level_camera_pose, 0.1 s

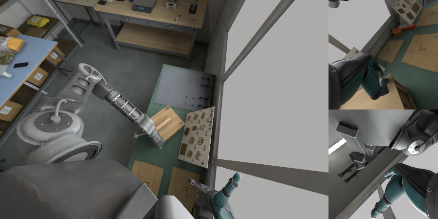R 181 307 -103, 33 -72 62, -31 -70 -64, 96, tips 15 -12 123, 21 106 124, 4 106 125, -13 107 122. L -48 793 60, -2 100 3, -68 -3 74, 5, tips 18 -32 106, 18 -61 108, 6 -44 74, -10 -40 66. Base. Head 45 69. Camera 1013, 0 93 36, 100 0 0
R545577224533428562469430436096t500500500i500500500m500500500r500500500 L488698265498600503432497574005t500500500i500500500m500500500r500500500 B500500500 E500500

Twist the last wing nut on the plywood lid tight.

R545577224533428562469430435096 L488698265498600502410497544006i500500501
